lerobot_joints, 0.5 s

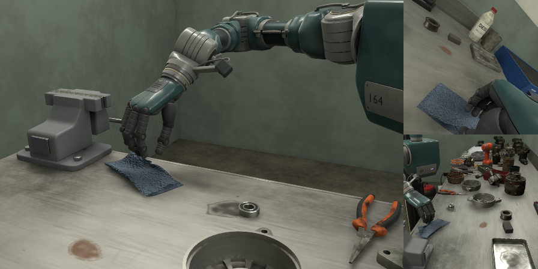R joints 75 78 -79 130 -121 49 -142, 480 -188 48, 15 8 -99, 90 40 17, 24, tips 15 27 125, 21 66 125, 4 66 125, -13 66 121, -28 69 109. Torso joints 649. Camera 627 507 327, -32 -89 -33, -94 34 0
{"j1.pos": 75.2, "j2.pos": 78.1, "j3.pos": -79.2, "j4.pos": 130.1, "j5.pos": -120.9, "j6.pos": 48.9, "j7.pos": -142.3, "grip.pos": 24, "thumb_x.pos": 15.1, "thumb_y.pos": 27.5, "thumb_z.pos": 124.5, "index_x.pos": 21.0, "index_y.pos": 65.8, "index_z.pos": 125.0, "middle_x.pos": 3.8, "middle_y.pos": 66.2, "middle_z.pos": 125.0, "ring_x.pos": -12.7, "ring_y.pos": 66.3, "ring_z.pos": 121.2, "little_x.pos": -27.6, "little_y.pos": 68.6, "little_z.pos": 109.3, "t1.pos": 649.2}

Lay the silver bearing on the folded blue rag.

{"j1.pos": 86.5, "j2.pos": 72.2, "j3.pos": -79.0, "j4.pos": 124.8, "j5.pos": -106.5, "j6.pos": 65.1, "j7.pos": -146.0, "grip.pos": 25, "thumb_x.pos": 15.2, "thumb_y.pos": 26.8, "thumb_z.pos": 124.5, "index_x.pos": 21.0, "index_y.pos": 66.2, "index_z.pos": 125.0, "middle_x.pos": 3.8, "middle_y.pos": 66.6, "middle_z.pos": 125.0, "ring_x.pos": -12.7, "ring_y.pos": 66.7, "ring_z.pos": 121.2, "little_x.pos": -27.6, "little_y.pos": 68.4, "little_z.pos": 109.3, "t1.pos": 647.1}
